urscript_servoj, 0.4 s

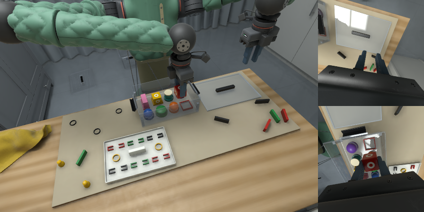R joints 113 29 -104 115 -74 79 -16, 642 15 121, 0 0 -100, 99 14 0, 37. L joints 124 62 -110 123 108 -90 63, 613 301 182, 0 -1 -100, -8 100 -1, 28. Torso joints 444. Camera 1120 -127 587, -66 7 -74, 19 98 -8
servoj([1.9679, 0.5000, -1.8182, 1.9988, -1.2829, 1.3866, -0.2848]) # right
rq_move(169) # right
servoj([2.1671, 1.0889, -1.9233, 2.1533, 1.8857, -1.5707, 1.0978]) # left
rq_move(190) # left
set_torso([0.444])

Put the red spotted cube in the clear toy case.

servoj([1.9115, 0.4441, -1.8441, 1.9926, -1.3436, 1.3318, -0.1815]) # right
rq_move(185) # right
servoj([2.1679, 1.0878, -1.9226, 2.1544, 1.8863, -1.5706, 1.0996]) # left
